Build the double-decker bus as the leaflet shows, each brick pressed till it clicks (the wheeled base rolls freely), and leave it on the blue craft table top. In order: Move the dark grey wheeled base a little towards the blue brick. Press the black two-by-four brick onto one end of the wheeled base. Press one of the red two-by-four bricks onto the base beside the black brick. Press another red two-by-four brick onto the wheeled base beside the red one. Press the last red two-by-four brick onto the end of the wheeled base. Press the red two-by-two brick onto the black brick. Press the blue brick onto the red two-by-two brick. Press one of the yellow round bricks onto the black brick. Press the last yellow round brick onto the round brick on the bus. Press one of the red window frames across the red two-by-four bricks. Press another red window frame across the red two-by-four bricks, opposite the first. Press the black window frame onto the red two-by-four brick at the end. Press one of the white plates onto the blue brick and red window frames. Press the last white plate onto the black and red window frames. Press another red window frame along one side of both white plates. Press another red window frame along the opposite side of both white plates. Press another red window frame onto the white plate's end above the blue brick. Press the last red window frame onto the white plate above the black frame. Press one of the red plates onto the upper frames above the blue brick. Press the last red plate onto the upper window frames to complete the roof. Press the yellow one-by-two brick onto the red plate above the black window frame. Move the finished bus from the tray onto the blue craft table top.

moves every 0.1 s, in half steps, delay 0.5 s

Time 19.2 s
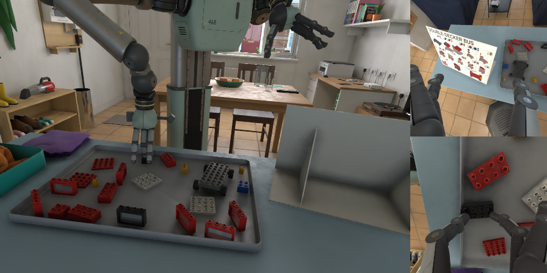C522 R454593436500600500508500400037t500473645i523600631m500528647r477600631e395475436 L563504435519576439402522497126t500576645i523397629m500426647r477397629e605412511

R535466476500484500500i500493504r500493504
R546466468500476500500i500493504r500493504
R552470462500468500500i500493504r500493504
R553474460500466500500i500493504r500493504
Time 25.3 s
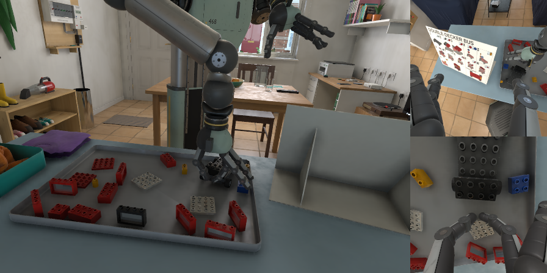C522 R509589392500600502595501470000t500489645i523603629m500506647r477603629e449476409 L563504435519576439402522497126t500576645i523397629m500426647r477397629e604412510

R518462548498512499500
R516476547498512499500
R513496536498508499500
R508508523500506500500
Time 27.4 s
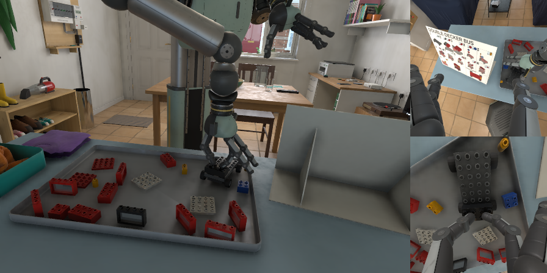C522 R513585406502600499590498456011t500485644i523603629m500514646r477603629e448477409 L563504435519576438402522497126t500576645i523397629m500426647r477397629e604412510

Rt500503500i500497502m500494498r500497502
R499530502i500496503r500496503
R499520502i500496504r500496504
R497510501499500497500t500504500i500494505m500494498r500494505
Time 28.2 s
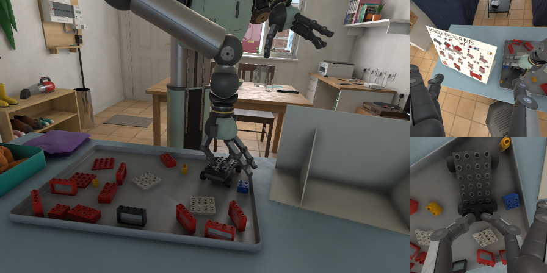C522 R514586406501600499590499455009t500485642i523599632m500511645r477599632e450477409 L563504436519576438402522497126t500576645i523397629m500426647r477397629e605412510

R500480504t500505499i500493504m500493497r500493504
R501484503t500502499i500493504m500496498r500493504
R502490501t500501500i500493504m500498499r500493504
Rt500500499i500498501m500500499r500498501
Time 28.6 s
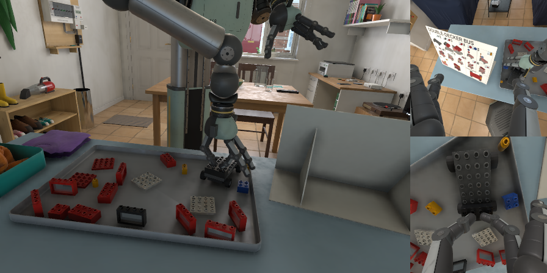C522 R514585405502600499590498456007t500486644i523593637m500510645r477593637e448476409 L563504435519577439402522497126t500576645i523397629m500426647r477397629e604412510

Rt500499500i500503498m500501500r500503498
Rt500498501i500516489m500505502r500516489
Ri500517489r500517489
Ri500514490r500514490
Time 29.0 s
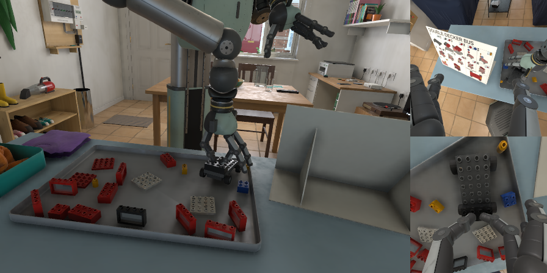C522 R513582406502600499590498456006t500486644i523585641m500510645r477585641e447475409 L563504435519576438402522497126t500576645i523397629m500426647r477397629e604412510

R498498504
hold
hold
hold
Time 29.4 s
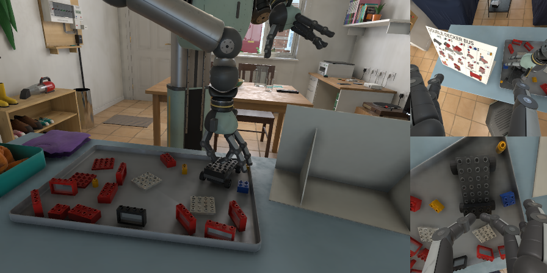C522 R514582405502600499590498456010t500485644i523596635m500513646r477596635e447475409 L563504435519576439402522497126t500576645i523397629m500426647r477397629e604412510

Rt500496500m500504500
Rt500493500m500508500
Rt500490500m500510500
Rt500488500m500512500
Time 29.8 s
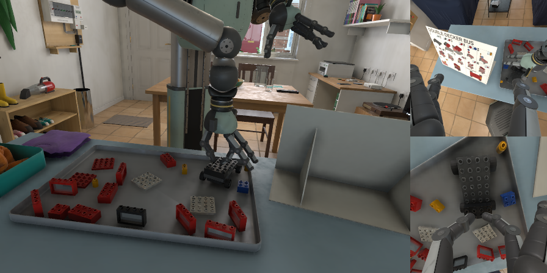C522 R513582406502600499590498455012t500484645i523602629m500514647r477602629e447475409 L563504435519576439402522497126t500576645i523397629m500426647r477397629e604412510

Rt500488500m500512500
Rt500489500m500510500
hold
hold
hold
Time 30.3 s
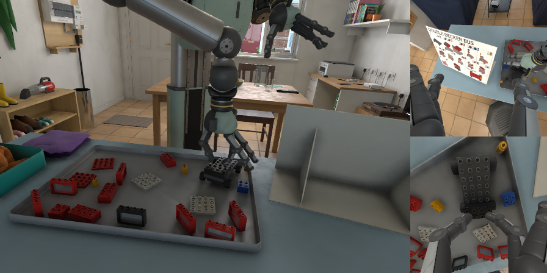C522 R513582406502600499590498455030t500476645i523602629m500523647r477602629e447475409 L563504435519576439402522497126t500576645i523397629m500426647r477397629e604412510

hold
R498502499
R494508494503500504500
R492512494
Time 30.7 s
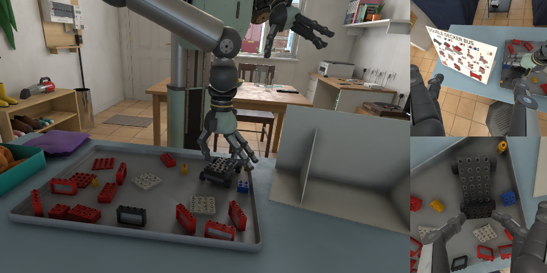C522 R513582406502600499590498455050t500465645i523602629m500533647r477602629e447475409 L563504435519576439402522497126t500576645i523397629m500426647r477397629e604412510

R496512498
R499508502499500502500
R501504503
hold
R501500503
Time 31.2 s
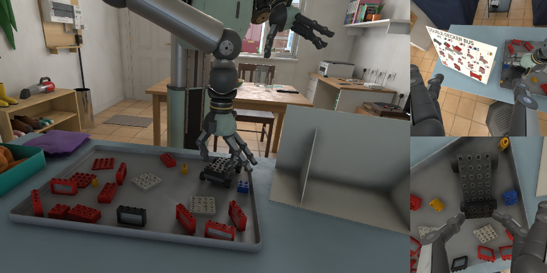C522 R512584404500600500590500455050t500465645i523602629m500533647r477602629e448475409 L563504435519576439402522497126t500576645i523397629m500426647r477397629e604412510

Rt500502500m500498500
Rt500505500m500495500
hold
Rt500505500m500495500
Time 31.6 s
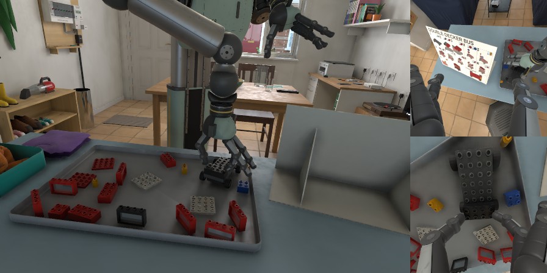C522 R512585404500600500590500455050t500465645i523602629m500533647r477602629e448476409 L563504435519576439402522497126t500576645i523397629m500426647r477397629e604412510

Rt500505500m500495500
Rt500505500m500495500
Rt500505500m500495500
Rt500505500m500499500
Rt500505500
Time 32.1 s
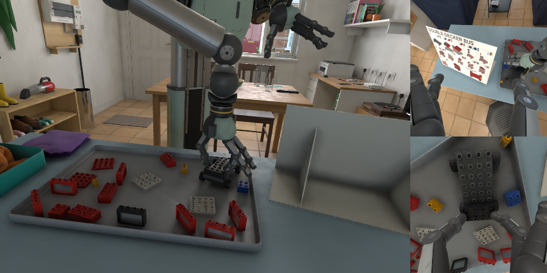C522 R512585404500600500590500455042t500470645i523602629m500529647r477602629e449476409 L563504435519576439402522497126t500576645i523397629m500426647r477397629e604412510

Rt500505500
Rt500505500
Rt500503499m500494498
Rt500507497i500496503m500486496r500496503
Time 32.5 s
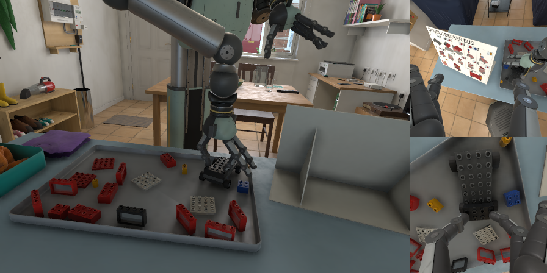C522 R512585404500600500590500455036t500474645i523602629m500528647r477602629e448476409 L563504435519576438402522497126t500576645i523397629m500426647r477397629e604412510

Rt500512495i500494505m500478493r500494505
Rt500513495i500494505m500477493r500494505
R500498500i500494505r500494505
R497498496500498500500t500512496i500494505m500481494r500494505
R497498489500496500500t500508498i500493505m500487497r500493505
R495496484500494500500t500506498i500493504m500489497r500493504
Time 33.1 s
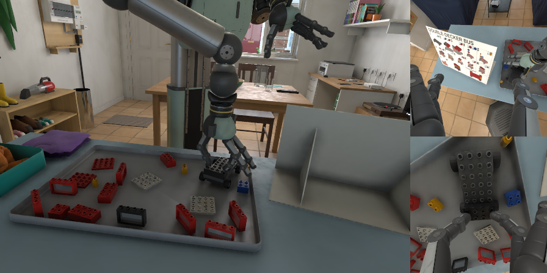C522 R512585404500600500590500456035t500475645i523600631m500529647r477600631e449476409 L563504435519576439402522497126t500576645i523397629m500426647r477397629e604412510

R493496478500490500500i500495503r500495503
R491498475500488500500i500495503r500495503e503492499
R490498472500488500500i500494503r500494503e505490498
R492498473498488499500
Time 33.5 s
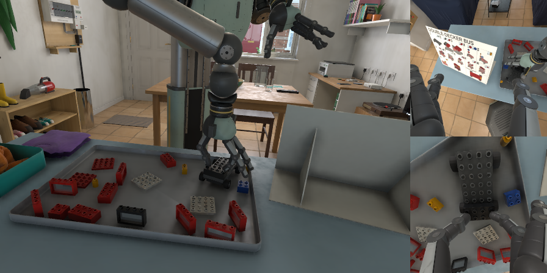C522 R512585403500600500590500456035t500475645i523594637m500528647r477594637e448476409 L563504435519576439402522497126t500576645i523397629m500426647r477397629e604412510

R492498480498492499500
R494498486500494500500i500497501r500497501
R497498492
R499498497500498500500
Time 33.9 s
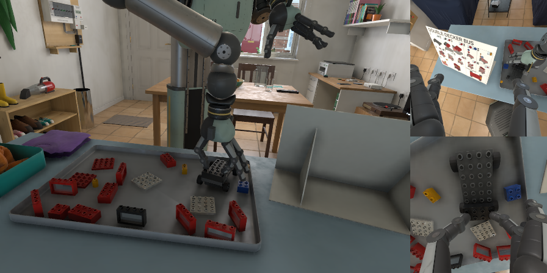C522 R510585398500600500593500463036t500475645i523586641m500528647r477586641e448474409 L563504435519576438402522497126t500576645i523397629m500426647r477397629e604412510

hold
hold
hold
Rt500505499i500503499m500490498r500503499
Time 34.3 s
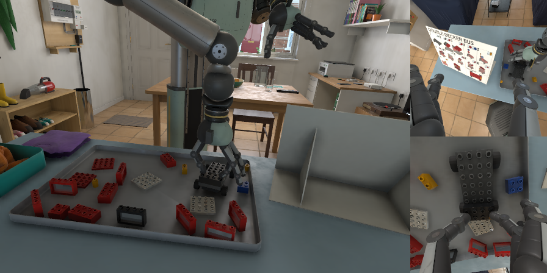C522 R509585393500600500595500469036t500475645i523581644m500528647r477581644e447474409 L563504435519576439402522497126t500576645i523397629m500426647r477397629e604412510

Rt500499500i500510495m500496499r500510495
Rt500493500i500518489m500502500r500518489
Rt500490500i500516489m500505500r500516489
Rt500490500i500513491m500506500r500513491
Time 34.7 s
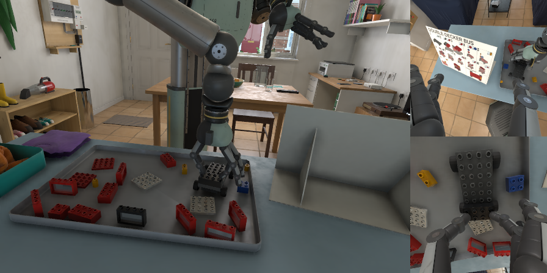C522 R508585393500600500595500469036t500475645i523580644m500528647r477580644e447474409 L563504435519576439402522497126t500576645i523397629m500426647r477397629e604412510

Ri500508494m500504500r500508494
Rt500497500
Rt500499500
R497494505
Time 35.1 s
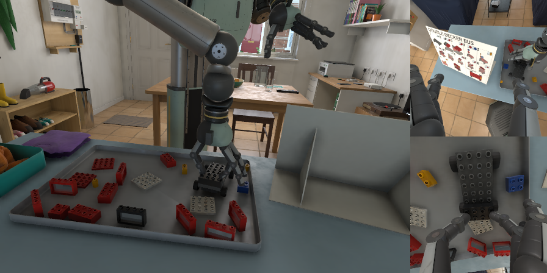C522 R509585393500600500595500469038t500473645i523592637m500528647r477592637e447474409 L563504435519576439402522497126t500576645i523397629m500426647r477397629e604412510

R492486511
R480478526500504500500
R465476540500512500500
R451480554500522500500
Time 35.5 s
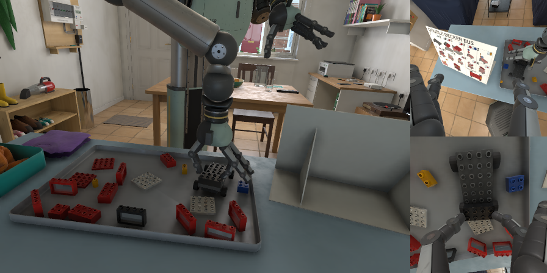C522 R508585393500600500595500469050t500465645i523603629m500533647r477603629e447474409 L563504435519576439402522497126t500576645i523397629m500426647r477397629e604412510

R441486564500530500500
R437494568499536502500e436498518
R438498571499538502500e440500520
R440502570500536500500e442506524
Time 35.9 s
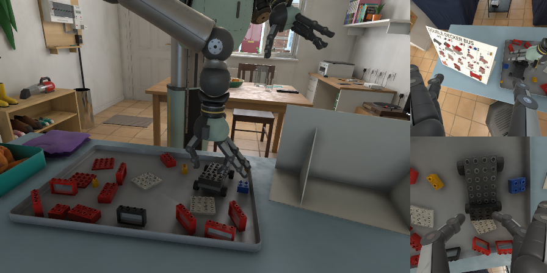C522 R504582397500600500594500466050t500465645i523603629m500533647r477603629e441473410 L563504435519576439402522497126t500576645i523397629m500426647r477397629e604412510

R439504569500536500500e439504526
R439506569500536500500
R440508566500536500500
R448510556502534501500
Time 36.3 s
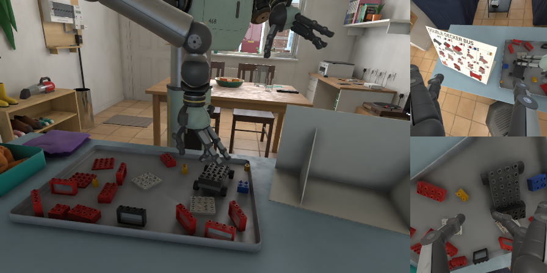C522 R491580411500600500582500443050t500465645i523603629m500533647r477603629e427472414 L563504435519576439402522497126t500576645i523397629m500426647r477397629e604412510

R464512542502530501500
R482510525500520500500
R492504511500510500500
R498500504
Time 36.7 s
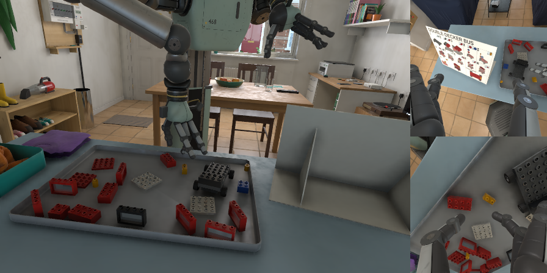C522 R478582426500600499564499423050t500465645i523603629m500533647r477603629e414474421 L563504435519576438402522497126t500576645i523397629m500426647r477397629e604412510

hold
hold
hold
R501510503
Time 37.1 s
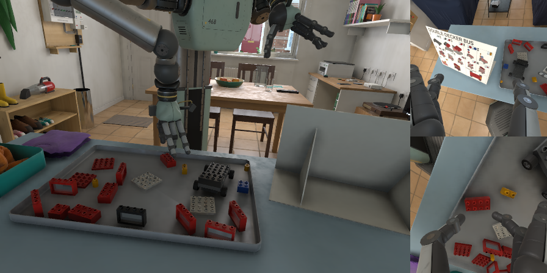C522 R473584432500600500551500414050t500465645i523603629m500533647r477603629e409475424 L563504435519576439402522497126t500576645i523397629m500426647r477397629e605412510

R503520504
R503528504
R502530501
R501526503
R501520503
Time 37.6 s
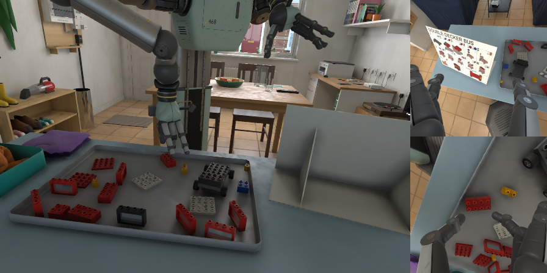C522 R473585432500600500551500414050t500465645i523603629m500533647r477603629e409475424 L563504435519576438402522497126t500576645i523397629m500426647r477397629e604412510

R501512503
R501506503
hold
hold
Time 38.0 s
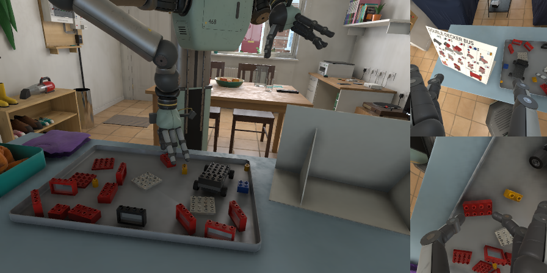C522 R473591432500600500551500414050t500465645i523603629m500533647r477603629e411478423 L563504435519576439402522497126t500576645i523397629m500426647r477397629e605412510

R499498502t500501500m500498500
Rt500505500m500495500
hold
R501498503t500505500m500495500
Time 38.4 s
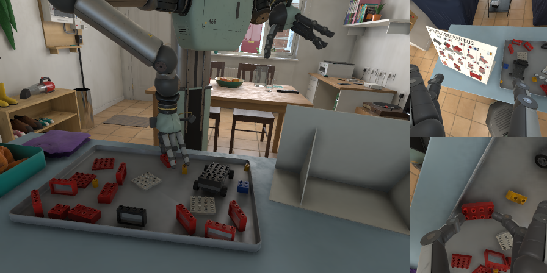C522 R473593432500600500551500414050t500465645i523603629m500533647r477603629e412479422 L563504435519576439402522497126t500576645i523397629m500426647r477397629e605412510

Rt500502500m500495499
Rt500504499i500498502m500491498r500498502
R502498501t500506499i500496503m500489498r500496503
R505490498t500507499i500495504m500489498r500495504
R510480494500498500500t500507499i500495504m500490498r500495504
R524468485500490500500t500508498i500494505m500490497r500494505e521484486
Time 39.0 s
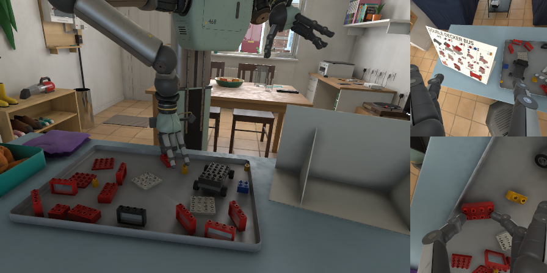C522 R473593432500600500551500414043t500469645i523603629m500529647r477603629e412479422 L563504435519576438402522497126t500576645i523397629m500426647r477397629e604412510

R538458475500480500500t500505499i500494505m500494498r500494505
R555456459500472500500i500493505r500493505
R567458450499466502500i500496503r500496503
R576464445499464502500
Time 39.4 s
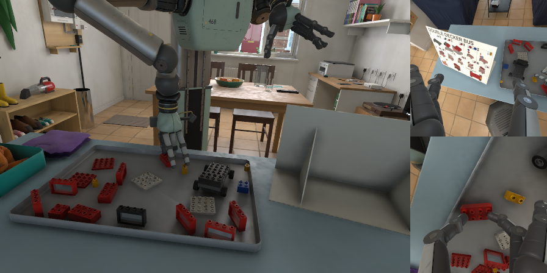C522 R474590430500600500552500415036t500471645i523597634m500524646r477597634e412478422 L563504435519576439402522497126t500576645i523397629m500426647r477397629e604412510

R579470444500462500500i500498501r500498501
R580478443500462500500i500499500r500499500e574482471
R578482442498464499500e581484475
R570494449498464499500i500497501r500497501
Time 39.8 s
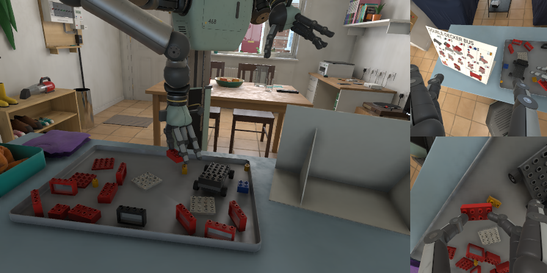C522 R485583422500600500567500426036t500471645i523591639m500524646r477591639e421475417 L563504435519576439402522497126t500576645i523397629m500426647r477397629e605412510

R557504460500464500500i500495503r500495503
R540512471500470500500i500493504r500493504
R524514485498478499500
R509510496
